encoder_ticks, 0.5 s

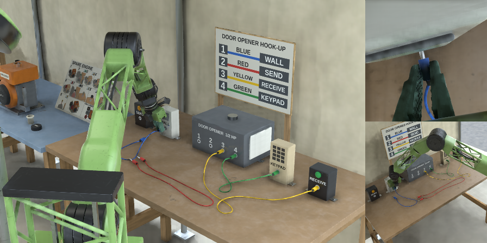R joints -2 54 79 -26 33 60, 1085 -24 838, 29 -23 -93, -61 -79 0, 12. Torso joints 593. Base. Camera -1322 -486 1880, 92 14 -38, 14 -99 -2
2027,2663,2945,1750,2421,2729,12,593,0,0,2048

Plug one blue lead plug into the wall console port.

2032,2672,2922,1758,2430,2714,0,593,0,0,2048
